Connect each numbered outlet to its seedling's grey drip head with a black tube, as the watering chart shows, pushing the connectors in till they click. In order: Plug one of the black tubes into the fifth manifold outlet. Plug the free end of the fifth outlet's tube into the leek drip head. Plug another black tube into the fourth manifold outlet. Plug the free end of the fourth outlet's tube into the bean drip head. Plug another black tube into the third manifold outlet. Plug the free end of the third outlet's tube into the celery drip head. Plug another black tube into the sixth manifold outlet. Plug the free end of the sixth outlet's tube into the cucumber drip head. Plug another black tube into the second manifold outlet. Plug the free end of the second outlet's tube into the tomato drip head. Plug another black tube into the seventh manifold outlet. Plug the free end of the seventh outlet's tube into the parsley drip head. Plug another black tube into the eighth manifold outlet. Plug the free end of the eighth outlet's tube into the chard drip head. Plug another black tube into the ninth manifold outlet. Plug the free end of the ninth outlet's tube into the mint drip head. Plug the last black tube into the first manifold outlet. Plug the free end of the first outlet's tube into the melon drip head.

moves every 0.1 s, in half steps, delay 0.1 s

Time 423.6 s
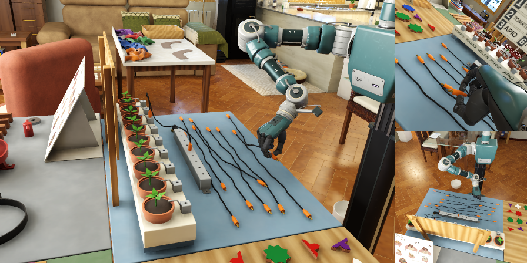C525 R567631495493599488418488444000t518535606i520556608m507544563r490541557l479541552e558545580

R444474510528490524500e500474497
R442480511528492524500r500501499
R439486511526492525500e499484496
R436490511526490525500e500498500
R435496512525490524500t501509495i500491495e500502497
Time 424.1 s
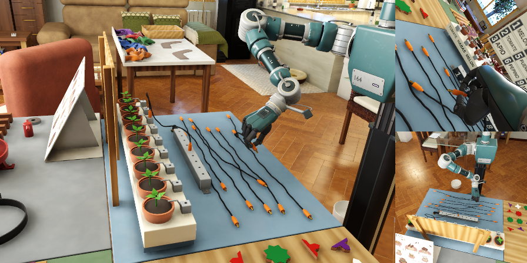C525 R550625499471595510427485434000t518535606i520556608m507545563r490543556l478542551e558540579

R435498512525490524500t501511494i501489494e500510500
R435498512528490524500t501509495i501491495e498510501
R436498514528490524500r500501500e498516501
R436500514526490525500t502512493i498489493e499520498
R436500514526490525500t502514492i501488492e500526503
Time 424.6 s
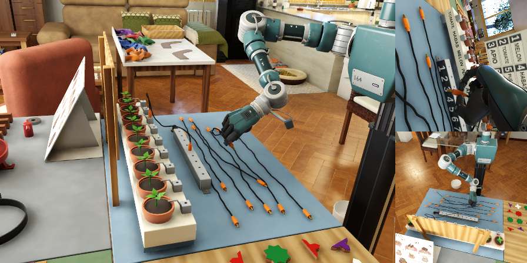C525 R530624503450582528437487423000t518535606i520556608m507545563r490543556l478542551e557543578

R433500513526490525500t502515491i503486491e500520503
R433500513525490524500t502517490i504485490e499520496
R436502514525490524500t502519488i504483488
R442510511525490524500t502518489
R449522511525490524500e502550499
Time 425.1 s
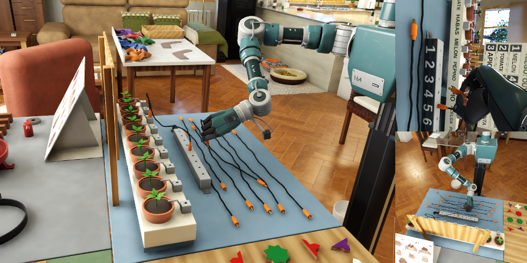C525 R511624507431561539447493416000t519536606i519556608m507545563r490543556l478542551e557547576

R464532509519492520500t501516490i503485490e503558500
R484540508513496513500t501515492i503486491e503552495
R499532498506496508500t501514492i503487491e503538495
Rt500509495i501491494m500501499r500500499l500500499
Rt500508496i501492496
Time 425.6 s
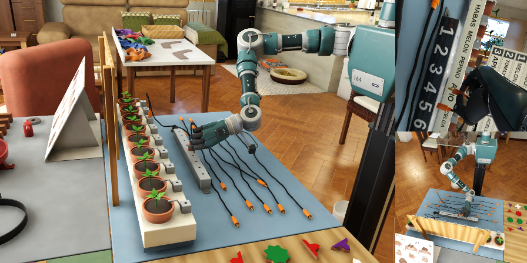C525 R505632508422546542452498412000t519536606i519556608m507545563r490543556l478542551e558559576

R503498500
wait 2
R502500499
hold
R503500500
R503500500
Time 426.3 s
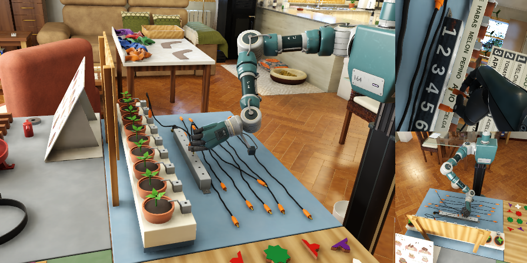C525 R504632509422546542452498412000t519535606i519556608m507546562r490543555l478542550e558559576

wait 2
R503500497504500505500
R503500497509500508500
R503500497512500511500
R504500499513502513500e501520486
R503502500512502511500
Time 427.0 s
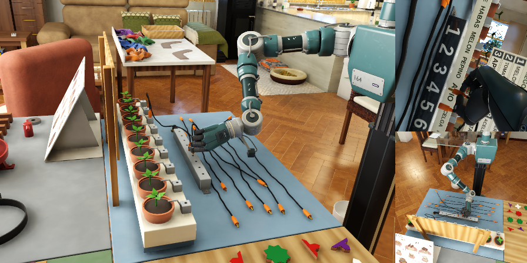C525 R504632509419538544452500412000t519535606i519556608m507546562r490543555l478542550e558561574

R503500500509500508500e503520497
hold
R503500497503500503500
R502498499
R502500499500500500500
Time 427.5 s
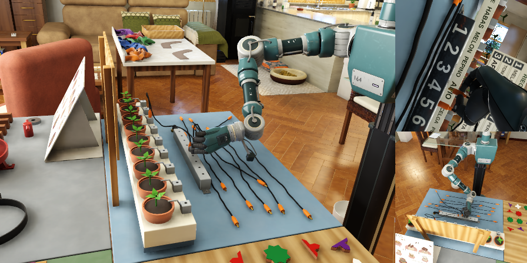C525 R504632509417531547451503413000t519535606i519556608m507546562r490543555l478542550e558564573

hold
hold
R504502499502500499500
R504506499
R503508497
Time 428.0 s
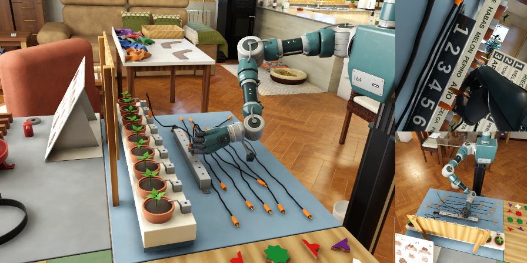C525 R505633509418532547451503413000t519535606i519556608m507546562r490543555l478542550e558564573

R502508499
R502506499
R503506500
hold
Rt501510495i502490493m500499501r500500501l500500501
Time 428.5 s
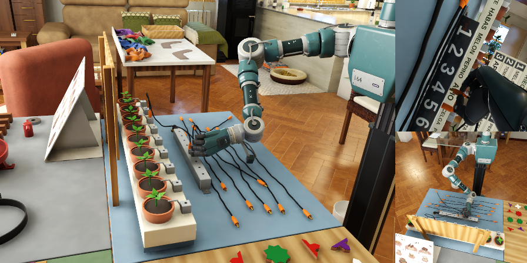C525 R505635509418532547451503413000t518535606i518556608m507546562r490543555l478542550e558565573

R502502499502500499500t501512494i503488492
Rt501514493i503486491
Rt502515491i504485489
Rt502517490i504483488
R503502500t502518489
R504506502
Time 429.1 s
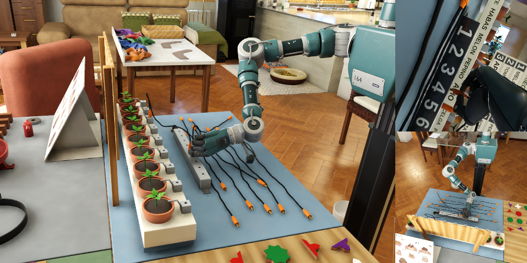C525 R504635509418532547451504413000t518536606i519556608m507545563r490543556l478542551e558565572

R504510502
R504514505500498500500
R504516505500494500500
R507518505502488499500
R507518505502482499500e506508529
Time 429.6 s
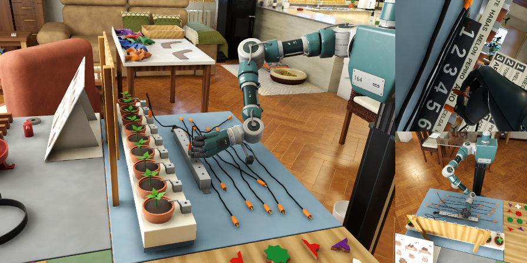C525 R504636509416532543455503411000t517536605i519556608m507545563r490543556l478542551e559566574

R508518506502478499500e510516541
R506518508502476499500
R506518508502478499500
R505512506502482499500t504517490i504482487
hold
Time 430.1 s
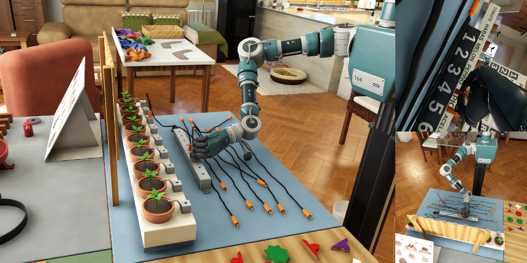C525 R504637509409532527473503404000t517537605i518557608m507545563r490543556l478542551e560566582

hold
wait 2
R504506502t502509496i502490494
R503500500500500500500t500499500i500499500
R503498500i500501500
R506496501t500498500i500502500
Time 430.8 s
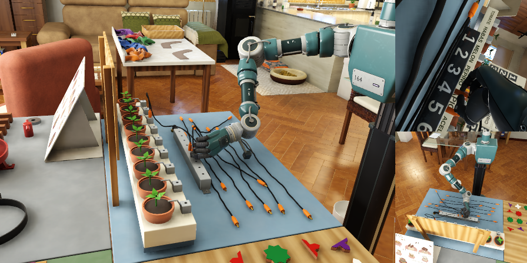C525 R505637508409532526474503404001t517535605i518557608m507545563r490543556l478542551e560566583

R523484494t500498500i500502500
R544466487500502500500t500497500i500502499
R547434485496508498500t500495500i499506499m500499504r500498503l501498502e494468502
R539408488493516495500t500497501m500498507r500497504l500499502e493454504
R531392493492520494500t500498501i499503500m500498507r500498506l501498506e494446508
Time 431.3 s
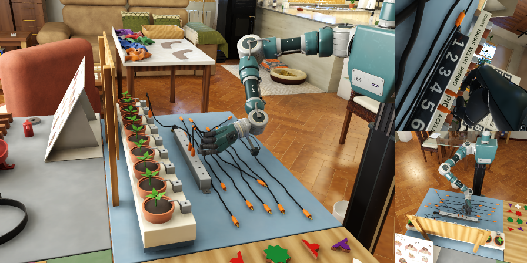C525 R512627507410534528470501405008t517531605i518563608m507544565r490542558l478541552e559560584

R528392506491522492500m499500506r500500504l500500504e497450513
R530404533490526490500m499501505r500500503l501500502e504456530
R532426561490528490500r500500502l500500502e512466549
R532456585490526490500r500500502e523482569
R530484600491524492500r500500502e531492578
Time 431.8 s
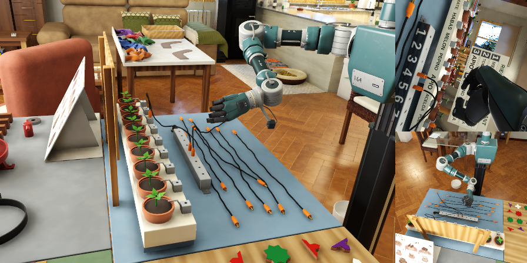C525 R520604516421544543450496413009t517530606i517565608m506543574r490540564l478540557e562550595

R528500606491522492500r500500502l500500502e540500583
R528504606492522494500e546500584
R530504605492522494500l501500501e553498586
R530506605494522492500e561500587
R528508606492522491500e571500586
